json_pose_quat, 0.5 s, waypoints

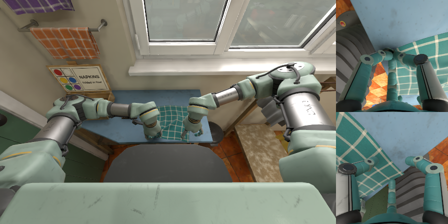R 373 -121 29, 0 0 -100, -98 -21 0, 63, tips 0 -39 147, 34 20 147, -34 20 146. L 362 80 14, 0 0 -100, 97 26 0, 1, tips 0 11 144, 7 -2 144, -7 -3 144. Base. Head 0 54. Camera 99 0 619, 58 0 -82, 0 -100 0
{"right": {"position": [0.373, -0.121, 0.029], "rotation": [0.000, 0.778, -0.628, -0.001], "gripper": 0.063, "thumb": [0.000, -0.039, 0.147], "index": [0.034, 0.020, 0.147], "middle": [-0.034, 0.020, 0.146]}, "left": {"position": [0.362, 0.080, 0.014], "rotation": [0.002, 0.607, 0.794, 0.000], "gripper": 0.001, "thumb": [0.000, 0.011, 0.144], "index": [0.007, -0.002, 0.144], "middle": [-0.007, -0.003, 0.144]}, "base": [0.000, 0.000, 0.000], "head": [-0.002, 0.950]}

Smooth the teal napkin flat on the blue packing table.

{"right": {"position": [0.378, -0.134, 0.029], "rotation": [-0.001, 0.810, -0.587, 0.000], "gripper": 0.077, "thumb": [0.000, -0.047, 0.147], "index": [0.040, 0.023, 0.147], "middle": [-0.040, 0.023, 0.146]}, "left": {"position": [0.361, 0.080, 0.013], "rotation": [0.001, 0.606, 0.796, 0.000], "gripper": 0.000, "thumb": [0.000, 0.000, 0.138], "index": [-0.009, 0.004, 0.134], "middle": [0.008, 0.005, 0.134]}, "base": [0.000, 0.000, 0.001]}
